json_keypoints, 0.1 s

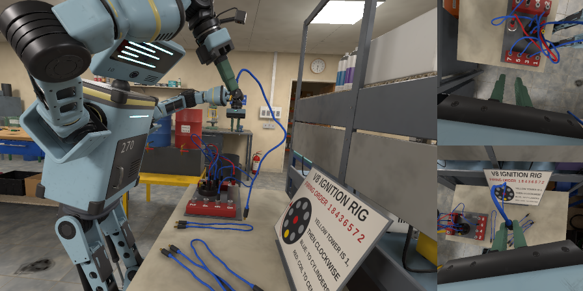R 499 -292 520, 47 17 -87, 33 -94 -1, 13. L 517 401 351, -1 -26 -96, -100 7 -1, 21. Base. Camera 512 -855 455, -7 98 -16, 100 8 5
{"right": {"points": [442.8, -312.2, 623.9, 493.3, -276.1, 519.9, 504.3, -307.5, 519.7]}, "left": {"points": [517.6, 432.6, 466.3, 496.0, 402.3, 350.4, 537.2, 399.5, 350.8]}, "base": [0.0, 0.0, 0.000]}

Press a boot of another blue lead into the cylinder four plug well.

{"right": {"points": [442.6, -312.2, 624.0, 495.4, -282.3, 520.0, 502.2, -301.3, 519.9]}, "left": {"points": [517.5, 432.9, 466.2, 495.9, 402.6, 350.3, 537.1, 399.8, 350.7]}, "base": [0.0, 0.1, 0.000]}
